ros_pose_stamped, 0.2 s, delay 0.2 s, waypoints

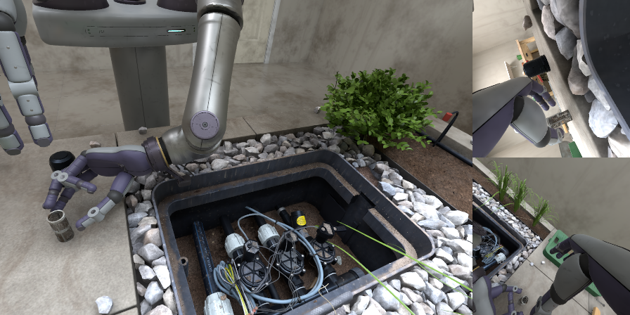R 558 -239 816, 0 0 -100, 100 0 0, 106, tips 16 -12 136, 28 115 137, 6 116 138, -18 116 134. L 528 -250 606, 51 -80 -31, 84 54 -1, 48, tips 17 -20 137, 25 -84 138, 5 -85 138, -11 -30 87. Camera 875 -184 967, -63 45 -63, 50 86 11
right_pose: {position: {x: 0.5580, y: -0.2391, z: 0.8163}, orientation: {x: 0.707, y: 0.707, z: 0.000, w: 0.001}}
right_gripper: {position: 0.1056}
right_thumb: {thumb_x: 0.0164, thumb_y: -0.0121, thumb_z: 0.1357}
right_index: {index_x: 0.0284, index_y: 0.1147, index_z: 0.1373}
right_middle: {middle_x: 0.0055, middle_y: 0.1157, middle_z: 0.1379}
right_ring: {ring_x: -0.0176, ring_y: 0.1158, ring_z: 0.1339}
left_pose: {position: {x: 0.5284, y: -0.2495, z: 0.6059}, orientation: {x: 0.387, y: 0.712, z: -0.283, w: 0.513}}
left_gripper: {position: 0.0479}
left_thumb: {thumb_x: 0.0169, thumb_y: -0.0200, thumb_z: 0.1368}
left_index: {index_x: 0.0255, index_y: -0.0841, index_z: 0.1381}
left_middle: {middle_x: 0.0055, middle_y: -0.0847, middle_z: 0.1376}
left_ring: {ring_x: -0.0109, ring_y: -0.0305, ring_z: 0.0871}

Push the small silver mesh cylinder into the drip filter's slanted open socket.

right_pose: {position: {x: 0.5580, y: -0.2393, z: 0.8163}, orientation: {x: 0.707, y: 0.707, z: 0.000, w: 0.000}}
left_pose: {position: {x: 0.5376, y: -0.2636, z: 0.6008}, orientation: {x: 0.386, y: 0.712, z: -0.282, w: 0.514}}
left_gripper: {position: 0.0336}
left_thumb: {thumb_x: 0.0169, thumb_y: -0.0266, thumb_z: 0.1361}
left_index: {index_x: 0.0253, index_y: -0.0787, index_z: 0.1373}
left_middle: {middle_x: 0.0055, middle_y: -0.0808, middle_z: 0.1371}
left_ring: {ring_x: -0.0109, ring_y: -0.0299, ring_z: 0.0858}
